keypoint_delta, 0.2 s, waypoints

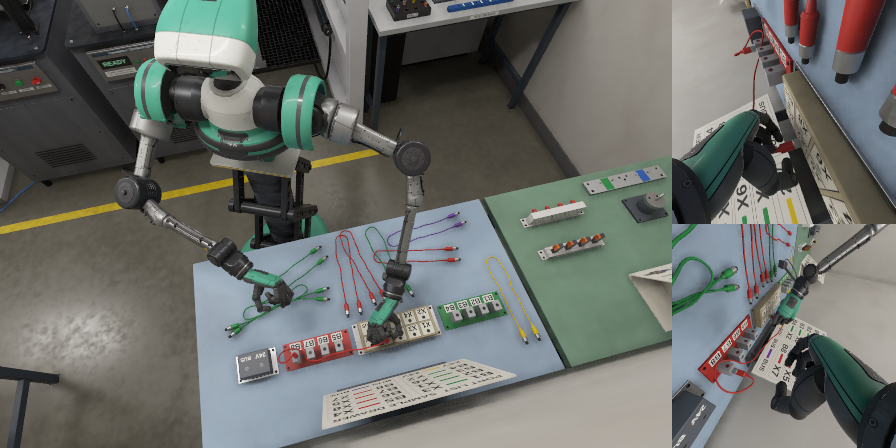R -196 995 258, 20 50 -84, 97 0 23, 14, tips 17 26 106, 17 67 108, 6 43 74, -10 40 66, -21 39 59. L 127 1115 190, 35 46 -81, 92 0 39, 15, tips 17 -26 107, 17 -68 108, 6 -43 74, -10 -40 68, -22 -40 58. Base. Camera 2021, -3 88 47, 100 3 0

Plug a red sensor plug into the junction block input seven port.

R500500500t500500500i500500500m500500500r500500499l500500500 L497467506494508502502508505t500499500i500500500m500500500r500499500l500500501 B500500500
